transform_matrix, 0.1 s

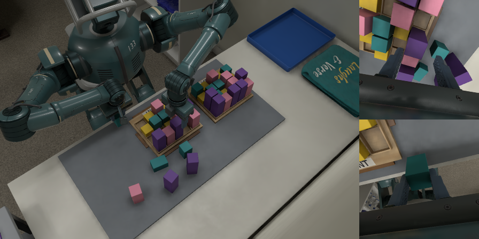R 237 -90 92, -20 -2 -98, 9 -100 1, 37. L 415 77 160, 0 0 -100, 97 23 0, 57. Base. Camera 900 -227 1075, -45 29 -85, 53 85 1
right matrix: 0.975 0.088 -0.204 0.237 0.085 -0.996 -0.023 -0.090 -0.205 0.005 -0.979 0.092; gripper: 0.037
left matrix: -0.231 0.973 0.004 0.415 0.973 0.231 -0.004 0.077 -0.005 0.003 -1.000 0.160; gripper: 0.057
base: 0.000 0.000 0.000

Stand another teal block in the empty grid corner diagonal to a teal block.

right matrix: 0.974 0.097 -0.203 0.245 0.094 -0.995 -0.025 -0.079 -0.204 0.005 -0.979 0.112; gripper: 0.027
left matrix: -0.386 0.923 0.005 0.424 0.923 0.386 -0.003 0.076 -0.005 0.003 -1.000 0.164
